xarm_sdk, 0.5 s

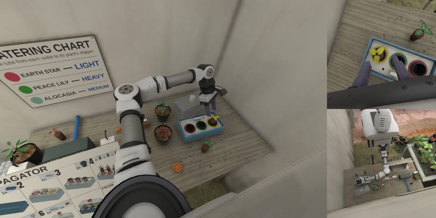R 567 -434 952, -38 -20 -90, -47 88 0, 52. Base. Camera 244 -29 1465, 62 -24 -74, -36 -93 0
arm.set_servo_cartesian([567.2, -434.4, 951.7, 180.0, -25.2, -152.0])
arm.set_gripper_position(402)
base.move(0.0, 0.0, 0.0)

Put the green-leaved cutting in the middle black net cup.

arm.set_servo_cartesian([512.0, -380.6, 952.9, 180.2, -25.0, -132.5])
arm.set_gripper_position(421)
